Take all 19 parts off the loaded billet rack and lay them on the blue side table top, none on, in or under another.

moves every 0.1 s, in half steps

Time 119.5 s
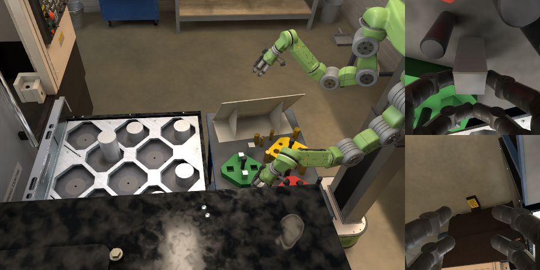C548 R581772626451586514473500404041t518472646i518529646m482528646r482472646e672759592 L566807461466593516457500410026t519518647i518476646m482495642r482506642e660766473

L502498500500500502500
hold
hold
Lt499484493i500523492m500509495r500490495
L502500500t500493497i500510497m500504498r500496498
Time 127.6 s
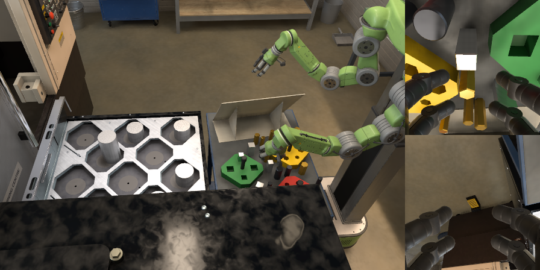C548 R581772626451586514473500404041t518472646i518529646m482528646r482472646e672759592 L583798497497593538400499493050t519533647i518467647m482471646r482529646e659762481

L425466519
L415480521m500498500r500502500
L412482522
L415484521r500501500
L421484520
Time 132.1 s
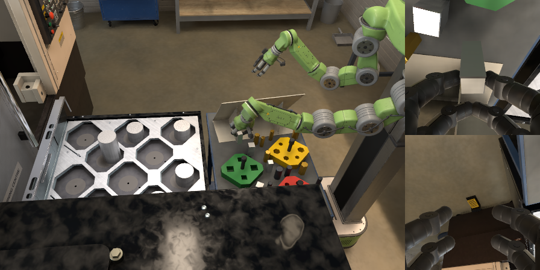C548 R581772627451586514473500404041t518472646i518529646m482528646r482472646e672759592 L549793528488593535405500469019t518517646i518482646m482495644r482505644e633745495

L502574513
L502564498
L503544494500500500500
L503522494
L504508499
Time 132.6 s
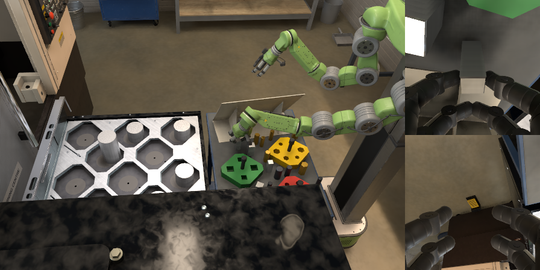C548 R581772626451586514473500404041t518472646i518529646m482528646r482472646e672759592 L549807530488593536406500467019t518517646i518482646m482495644r482505644e634748495

L504500499
hold
hold
hold
L502500498t500487495i500519493m500513494r500487494
L502500498t500496498i500507498m500505498r500495498
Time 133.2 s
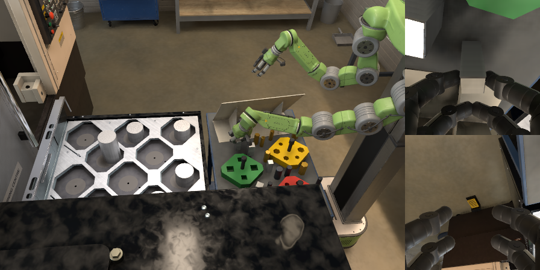C548 R581772626451586514473500404041t518472646i518529646m482528646r482472646e672759592 L549807530487593536406500467019t518517646i518482646m482495644r482505644e634748495

L502500498t500501500i500499500m500499500r500501500
Lt500501500i500499500m500499500r500501500
Lt500502500i500498500m500498500r500502500
L502496498t500502500i500498500m500498500r500502500
L503480496t500506500i500495499m500493500r500508500
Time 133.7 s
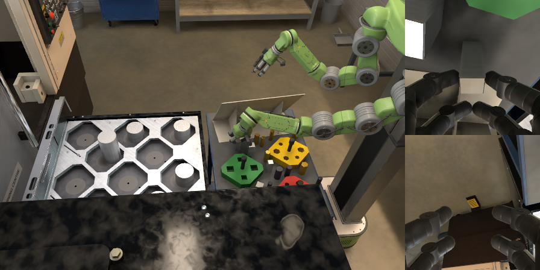C548 R581772626451586514473500404041t518472646i518529646m482528646r482472646e672759592 L549808530487593536406500467025t518520646i518479647m482492645r482508644e634748495

L505460495t500511500i500490499m500482501r500518501
L509436485t500515500i500485500m500476502r500523502
L513418474t500515500i500484501m500476502r500523502
L515408464t500508500i500490500
L515410462i500497500e497482483
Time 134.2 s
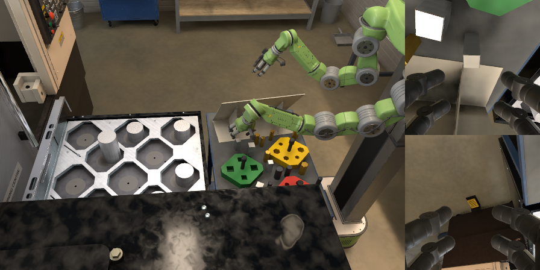C548 R581772626451586514473500404041t518472646i518529646m482528646r482472646e672759592 L551790525487593535406499467060t518538647i518462647m482465647r482534646e635747493

L512430468e494484487
L508454477r500502500
L506476489
hold
hold
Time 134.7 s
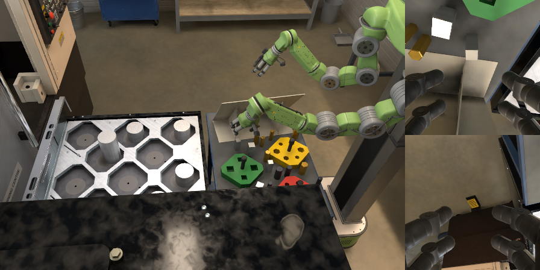C548 R581772626451586514473500404041t518472646i518529646m482528646r482472646e672759592 L553780521487593536406500467060t518538647i518462647m482463647r482538646e635744491

hold
hold
L502498498
hold
hold
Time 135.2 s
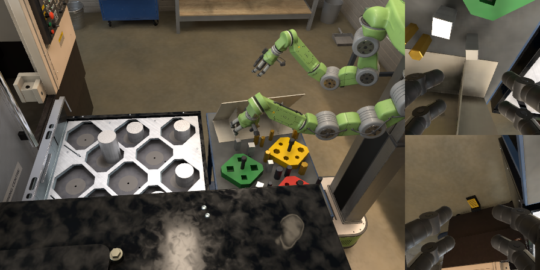C548 R581772626451586514473500404041t518472646i518529646m482528646r482472646e672759592 L553780521487593536406500467060t518538647i518462647m482463647r482538646e634744491

hold
hold
hold
hold
hold
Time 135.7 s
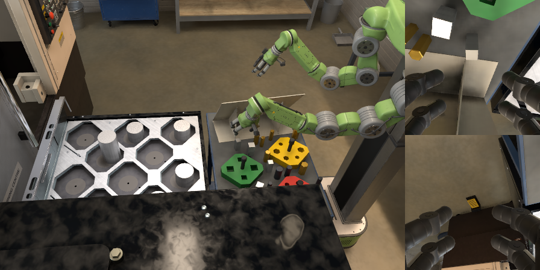C548 R581772626451586514473500404041t518472646i518529646m482528646r482472646e672759592 L553780521487593536406500467060t518538647i518462647m482463647r482538646e634744491

done
